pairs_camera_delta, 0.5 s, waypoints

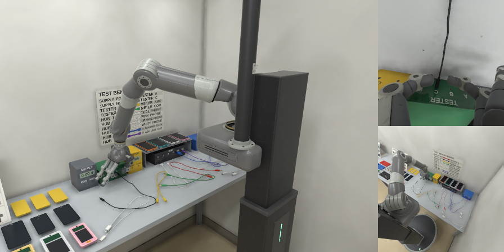R -376 263 1435, -11 92 37, -62 22 -75, 27, tips 0 -27 158, 30 124 158, 0 24 160, -30 121 160. Base. Camera 721, 1 -96 -30

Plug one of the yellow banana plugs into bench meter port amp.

position x=+46 y=-18 z=-40 rotation rx=-0.9 ry=-16.5 rz=-5.8 thumb thumb_x=+0 thumb_y=+1 thumb_z=+0 index index_x=+0 index_y=+1 index_z=+0 middle middle_x=+0 middle_y=+0 middle_z=+0 ring ring_x=+0 ring_y=+3 ring_z=-4 | base forward=-1 left=+0 turn_left=+0.0
